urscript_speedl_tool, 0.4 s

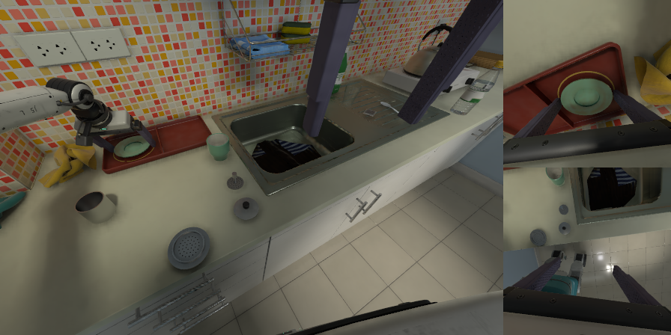R 140 117 202, 0 100 0, 98 0 20, 128. L -429 410 508, -9 90 42, -98 0 -22, 128. Base. Head -12 46. Camera 432, 0 72 70, 100 0 0

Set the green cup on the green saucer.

speedl(in_tool([0.000, 0.000, 0.000, 0.00, 0.00, 0.00]), a=5) # right
rq_move(0) # right
speedl(in_tool([0.002, -0.001, -0.024, 0.00, 0.00, 0.00]), a=5) # left
rq_move(0) # left
set_base([0.000, 0.000, 0.000])
set_head([0.00, 0.00])
